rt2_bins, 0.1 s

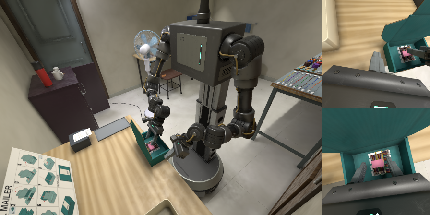R 457 14 889, 50 -3 -87, -6 -100 0, 58. L 460 207 940, 63 -30 -72, -43 -90 0, 0. Base. Camera 690 583 1584, -41 -69 -60, -83 56 -8

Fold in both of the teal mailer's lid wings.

0 128 128 132 128 128 128 120 128 128 132 128 128 128 255 128 128 128
